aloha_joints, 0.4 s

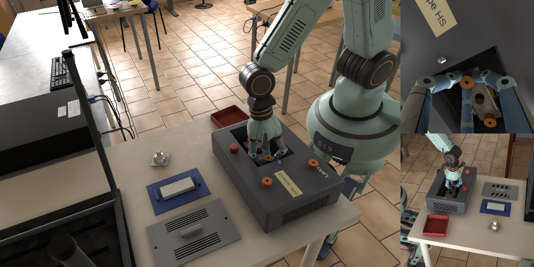R joints 17 10 123 20 44 46, 343 -59 76, -4 20 -98, 20 -96 -21, 19, tips 0 -18 146, 15 9 146, -15 8 146. Torso joints 138. Base. Camera 825 254 664, -46 -60 -65, -74 67 -9
[0.292, 0.168, 2.141, 0.352, 0.766, 0.806, 0.13, 0.000, -0.018, 0.146, 0.015, 0.009, 0.146, -0.015, 0.008, 0.146, 0.138, 0.000, 0.000, 0.000]

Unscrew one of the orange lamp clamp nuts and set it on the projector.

[0.242, 0.202, 2.063, 0.208, 0.866, 0.400, 0.03, 0.000, -0.009, 0.142, 0.004, 0.002, 0.140, -0.002, 0.002, 0.139, 0.138, 0.000, 0.000, 0.000]
